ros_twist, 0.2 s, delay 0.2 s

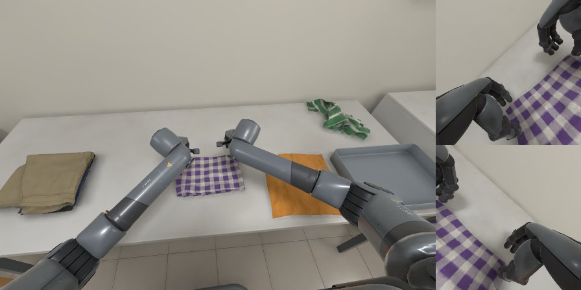R 638 -127 865, -4 0 -100, 100 7 -4, 38, tips 16 20 124, 26 74 125, 6 74 125, -15 75 121. L 613 73 873, -4 2 -100, -99 13 4, 47, tips 17 -15 124, 26 -78 125, 6 -80 125, -15 -79 121. Base. Head -7 49. Camera 128 -9 1488, 66 -8 -75, -12 -99 0

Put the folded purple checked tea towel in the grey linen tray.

right_twist: {linear: {x: -0.003, y: 0.001, z: -0.032}, angular: {x: 0.00, y: 0.00, z: 0.00}}
right_gripper: {position: 0.038}
right_thumb: {thumb_x: 0.000, thumb_y: 0.000, thumb_z: 0.000}
right_index: {index_x: 0.000, index_y: 0.000, index_z: 0.000}
right_middle: {middle_x: 0.000, middle_y: 0.000, middle_z: 0.000}
right_ring: {ring_x: 0.000, ring_y: 0.000, ring_z: 0.000}
left_twist: {linear: {x: 0.043, y: -0.009, z: -0.048}, angular: {x: 0.00, y: 0.00, z: 0.00}}
left_gripper: {position: 0.038}
left_thumb: {thumb_x: 0.000, thumb_y: -0.006, thumb_z: 0.000}
left_index: {index_x: -0.001, index_y: 0.008, index_z: -0.005}
left_middle: {middle_x: 0.000, middle_y: 0.000, middle_z: -0.005}
left_ring: {ring_x: 0.000, ring_y: 0.000, ring_z: 0.000}
cmd_vel: {linear: {x: 0.000, y: 0.000}, angular: {z: 0.00}}
head: {pan: 0.00, tilt: 0.00}
